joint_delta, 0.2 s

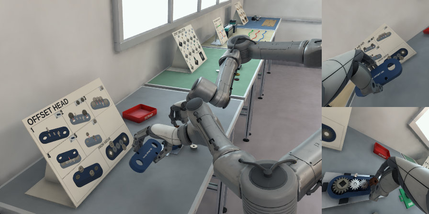R joints 80 39 -93 110 48 -93 128, 655 -91 48, 2 -2 -100, 82 -57 3, 13, tips 16 30 122, 18 70 123, 7 48 68, -11 46 60. L joints 47 63 -47 119 -164 63 -111, 673 226 109, 50 -1 -86, -86 6 -50, 52, tips 13 -15 134, 25 -83 135, 7 -83 135, -11 -84 131. Torso joints 713. Base. Camera 349 1083 654, 29 -88 -39, -95 -31 1

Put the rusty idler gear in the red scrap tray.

R500500500500500500500487t501519493i503482491m500500500r500499501 L501501501502501502499485t503455486i497524494m500514496r500505499 B500500500
